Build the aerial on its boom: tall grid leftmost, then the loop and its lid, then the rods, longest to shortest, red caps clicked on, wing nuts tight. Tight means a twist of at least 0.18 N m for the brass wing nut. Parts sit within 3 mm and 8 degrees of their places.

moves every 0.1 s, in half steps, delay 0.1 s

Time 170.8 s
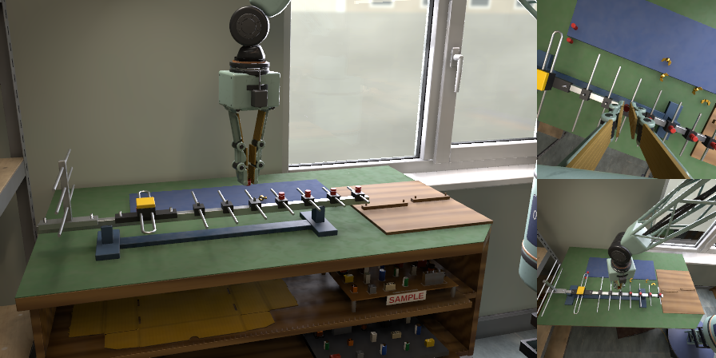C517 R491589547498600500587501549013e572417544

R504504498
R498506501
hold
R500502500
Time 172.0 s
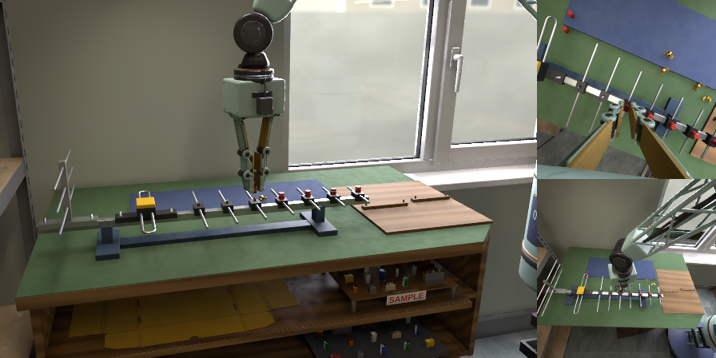C517 R494593544500600501586500550013e571418542

R503530497
R500524500
R500518500
R502514499
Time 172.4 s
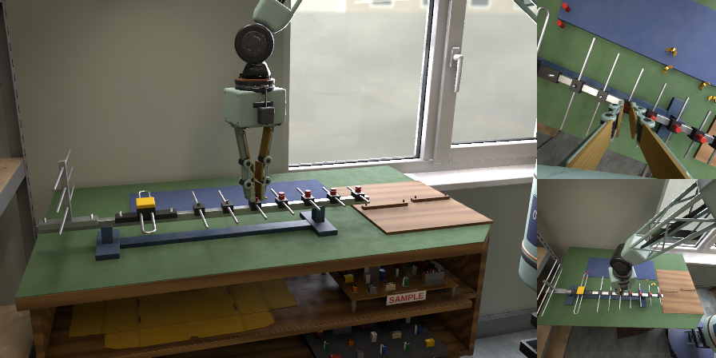C517 R494598543500600500586500550013e568421542

hold
hold
R502508499
R502502499
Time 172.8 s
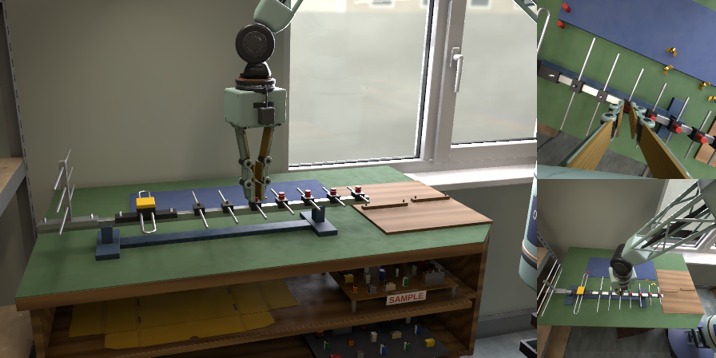C517 R494598543499600501586500550013e568421542

R502498499
R502496499
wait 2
R502494499499500498518
hold
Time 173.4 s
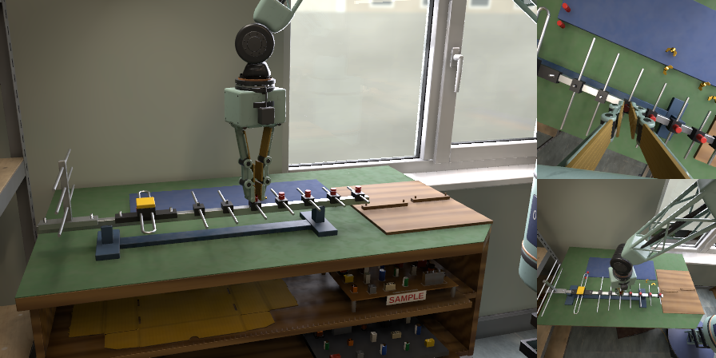C517 R494598543500600500586500550013e569421542

hold
R500498500
hold
hold
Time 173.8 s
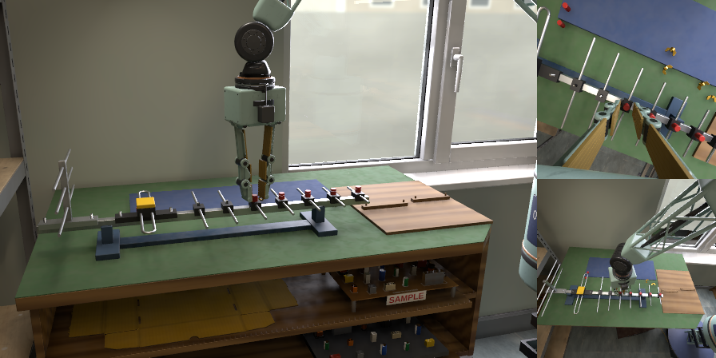C517 R494597543500600500586500550032e569421542

R500494500
R498482501
R486468504
R466456511
